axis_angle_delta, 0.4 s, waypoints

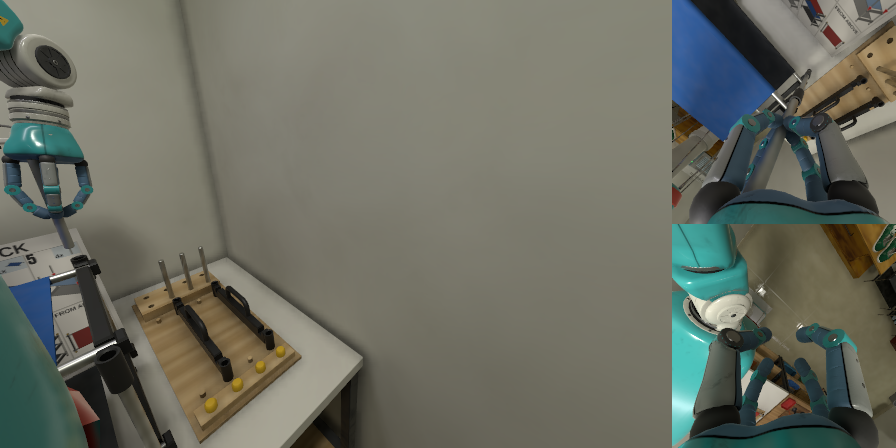R -81 -306 771, -1 -19 -98, -100 0 1, 40, tips 0 -27 123, 27 0 123, 0 27 123, -27 0 123. L 116 633 365, -18 -20 -96, -2 98 -20, 5, tips 0 8 120, 10 0 122, 0 -10 122, -9 0 121. Base. Head 43 23. Camera 143 63 500, 67 63 -39, 68 -73 0

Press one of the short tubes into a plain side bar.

right gripper: 4.0; index: 0.0 0.0 0.0; middle: 0.0 0.0 0.0; ring: 0.0 0.0 0.0
left position: 0.3 -0.5 -1.5; rotation: -0.58 -0.81 0.00 1.7; gripper: 0.0; thumb: 0.1 -2.7 -2.2; index: -4.1 -0.1 -5.5; middle: 0.1 4.1 -5.7; ring: 3.9 -0.2 -4.2
base: 0.0 0.0 0.0
head: -0.1 0.0
